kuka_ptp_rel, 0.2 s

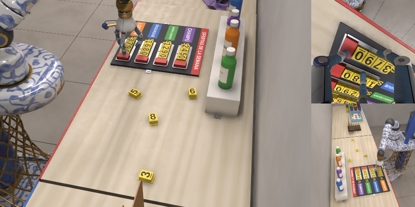R joints -48 49 7 89 -8 43 -31, 371 416 48, -1 -1 -100, 1 100 -1, 75, tips 0 -45 147, 39 23 147, -39 23 147. Torso joints 583. Base. Camera 791 -866 945, -16 71 -68, 98 22 0

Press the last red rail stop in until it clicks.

PTP_REL {A1 0.00, A2 0.07, A3 -0.01, A4 -0.05, A5 -0.01, A6 -0.01, A7 -0.01}
GRIP(74.4)
